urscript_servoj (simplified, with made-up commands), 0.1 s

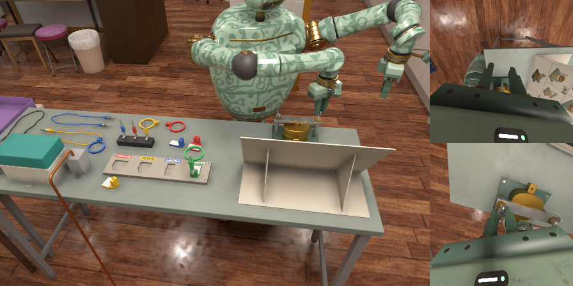R joints 113 -16 -93 77 -110 105 49, 384 162 146, 1 0 -100, 19 -98 0, 16. L joints -30 120 53 104 152 -114 -49, 454 348 245, 0 0 -100, 83 -56 -1, 33. Torso joints 276. Base. Camera 1248 -367 855, -73 10 -67, 18 98 -4
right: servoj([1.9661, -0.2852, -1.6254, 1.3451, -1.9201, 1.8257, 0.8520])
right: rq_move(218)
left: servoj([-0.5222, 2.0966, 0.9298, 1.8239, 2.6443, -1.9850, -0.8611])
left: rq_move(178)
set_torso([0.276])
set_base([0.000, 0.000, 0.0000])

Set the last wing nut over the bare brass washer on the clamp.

right: servoj([1.9588, -0.2860, -1.6302, 1.3464, -1.9234, 1.8194, 0.8562])
right: rq_move(254)
